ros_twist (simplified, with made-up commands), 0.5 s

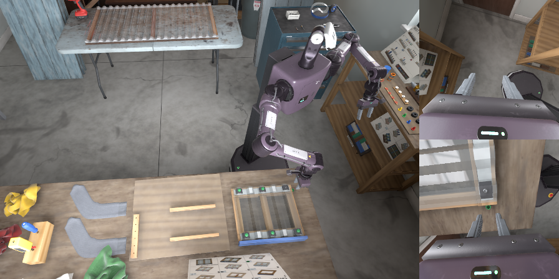R 429 -241 82, 0 0 -100, -86 51 0, 30. L 356 388 203, 35 -12 -93, -34 -94 -1, 62. Base. Camera 636 -1026 1404, -47 34 -82, 57 82 2

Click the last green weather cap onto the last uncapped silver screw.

right_twist: {linear: {x: 0.000, y: -0.005, z: -0.075}, angular: {x: 0.00, y: 0.00, z: 0.00}}
right_gripper: {position: 0.030}
left_twist: {linear: {x: 0.000, y: 0.000, z: 0.000}, angular: {x: 0.00, y: 0.00, z: 0.00}}
left_gripper: {position: 0.062}
cmd_vel: {linear: {x: 0.000, y: 0.000}, angular: {z: 0.000}}
